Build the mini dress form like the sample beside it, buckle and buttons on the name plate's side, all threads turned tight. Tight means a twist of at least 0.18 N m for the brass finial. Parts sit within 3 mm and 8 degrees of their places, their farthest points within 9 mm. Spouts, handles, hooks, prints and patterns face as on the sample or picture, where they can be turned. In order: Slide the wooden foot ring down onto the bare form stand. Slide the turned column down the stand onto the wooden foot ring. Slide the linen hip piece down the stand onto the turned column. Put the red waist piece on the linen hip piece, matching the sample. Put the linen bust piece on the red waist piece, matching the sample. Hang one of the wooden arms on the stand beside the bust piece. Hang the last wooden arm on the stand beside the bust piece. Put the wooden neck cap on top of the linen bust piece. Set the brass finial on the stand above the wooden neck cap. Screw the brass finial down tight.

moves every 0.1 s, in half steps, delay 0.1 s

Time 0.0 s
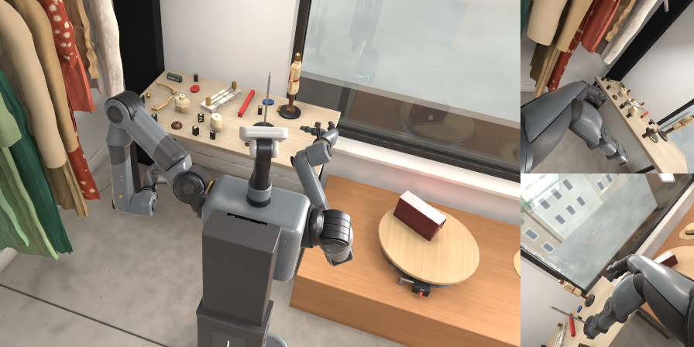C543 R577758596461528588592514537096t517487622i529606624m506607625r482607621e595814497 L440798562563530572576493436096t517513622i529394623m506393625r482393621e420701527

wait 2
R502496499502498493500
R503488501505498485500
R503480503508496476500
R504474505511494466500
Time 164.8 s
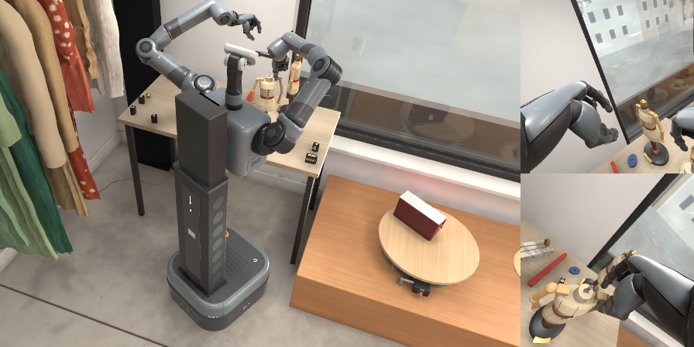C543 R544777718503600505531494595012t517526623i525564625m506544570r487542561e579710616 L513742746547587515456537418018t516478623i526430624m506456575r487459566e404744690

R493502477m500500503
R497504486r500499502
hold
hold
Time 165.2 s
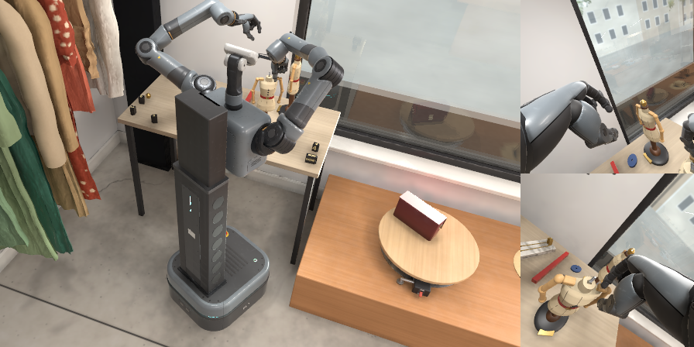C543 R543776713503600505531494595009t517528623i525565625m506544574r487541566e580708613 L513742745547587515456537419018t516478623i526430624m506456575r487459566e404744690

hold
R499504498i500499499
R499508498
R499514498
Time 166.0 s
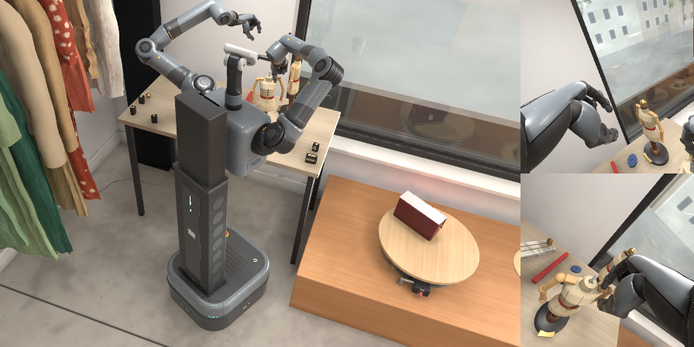C543 R543777713503600507531493595008t517528623i525562624m506544575r487540567e580708613 L513741745547587515456538419018t516478623i526430624m506456575r487459566e404744690

R501534497i500504502
R502530499
R502530499i500504502
R501532497
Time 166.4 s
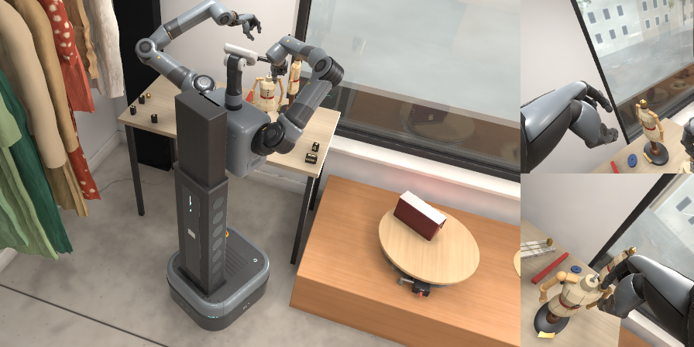C543 R542779713502600508531492595008t517528623i525562624m506544575r487540567e580709613 L513741745547587515456538419018t516478623i526430624m506456575r487459566e404744690

Ri501505502
R502532499 L502502506
hold
Ri501506502
R500528500
R500518500 L500502506
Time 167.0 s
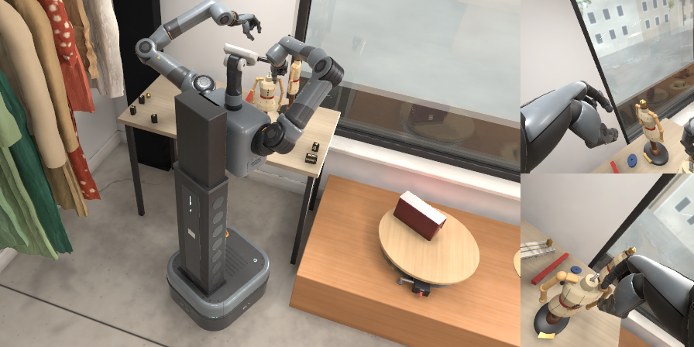C543 R542779713502600508531491595008t517528623i525563624m506544575r487540567e580709613 L513741745547587515456538419018t516478623i526430624m506456575r487459566e404744690

R503508501
R507500506i501506502
R515496511 L503500501
R523496517
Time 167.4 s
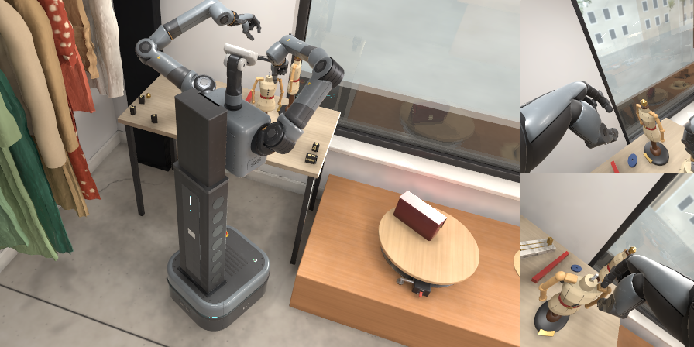C543 R543778713503600506531494595011t517528623i525567626m506544575r487540567e580709613 L513742746547587515456537418018t516478623i526430624m506456575r487459566e404744690

R527498520i500498499
R523498517i500496498
R515500511i500496498
R507500506
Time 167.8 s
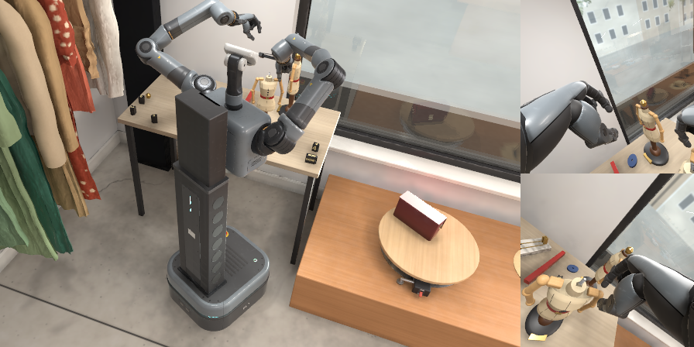C543 R548778717503600505531494595010t517528623i525566625m506544575r487540567e582711614 L513741745547587515456537419018t516478623i526430624m506456575r487459566e404744690

Ri500499500
hold
L500500500
Rt500495500i501505500
R500498500505500502500t500494500i501506500
R498502501507500502500
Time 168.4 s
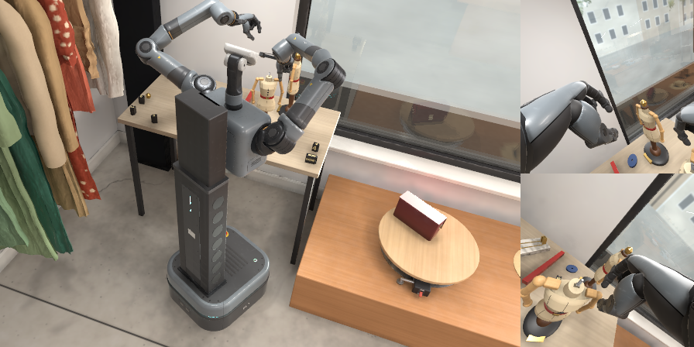C543 R549778717503600506531494595013t517526623i525567625m506544575r487540567e582712615 L513741745547587515456537418018t516478623i526430624m506456575r487459566e404744690

R499510498504500500500
R499518498
R500520500
R500518500
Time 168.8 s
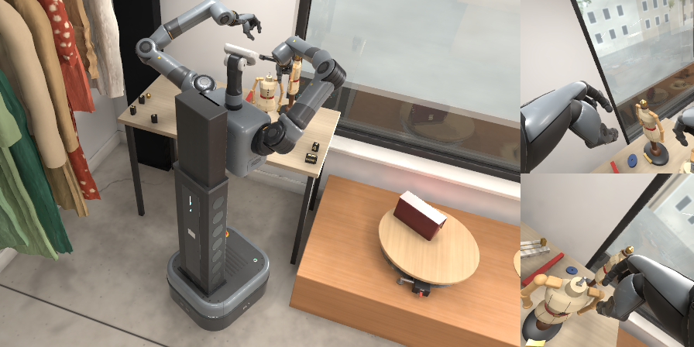C543 R549780717502600508531491595018t517523623i526570625m506544575r487540567e583712614 L513741745547587515456537419018t516478623i526430624m506456575r487459566e404744690

hold
hold
hold
R500502500t500505500i500496500
Ri500495500
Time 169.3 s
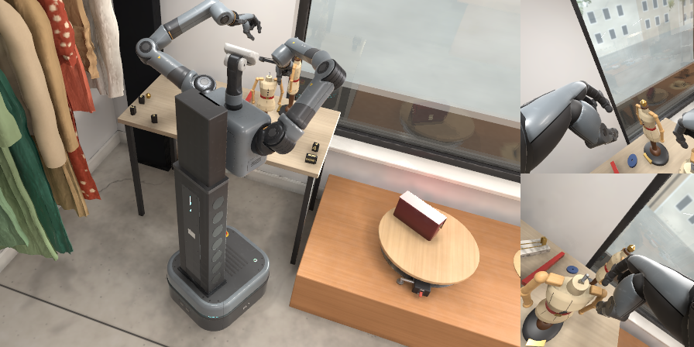C543 R549782717502600508531491595018t517523623i526570625m506544575r487540567e583712615 L513741745547587515456537419018t516478623i526430624m506456575r487459566e404744690

Rt500505500i500495500
Rt500504500i500495500
Rt500503500i500495500
Rt500503500i500495500
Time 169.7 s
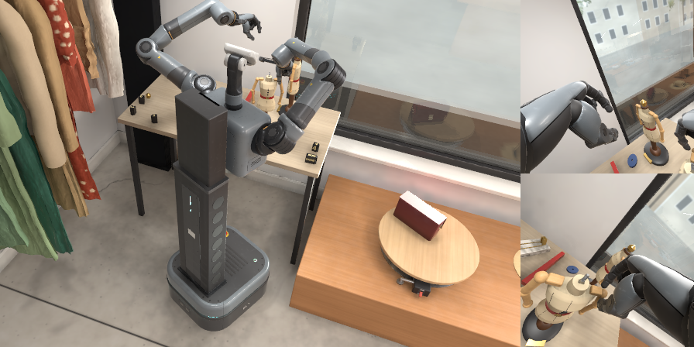C543 R549782718502600508531491595009t517528623i525564625m506544575r487540567e583712615 L513741745547587515456537419018t516478623i526430624m506456575r487459566e404744690

Rt500504500i500495500
Rt500499500i500499500
Rt501503499i500496498r500500499
Rt501507498i499492497m500500497r500500497
